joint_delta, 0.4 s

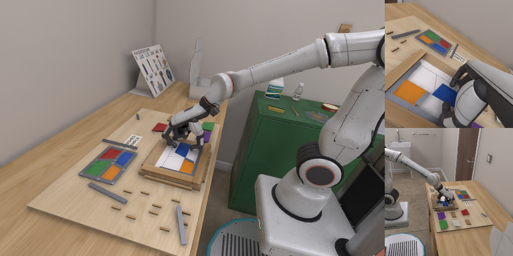R joints 13 -10 132 12 34 -34, 506 -39 31, -10 8 -99, 99 -2 -10, 31, tips 23 30 155, 24 101 156, 9 64 90, -14 61 80, -32 59 72. Torso joints 401. Base. Camera 391 541 484, 13 -85 -51, -97 -22 12

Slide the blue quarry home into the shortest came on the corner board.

R459536434315608616498t500501500i501500500m500498512r499495507l502497509 B500500500
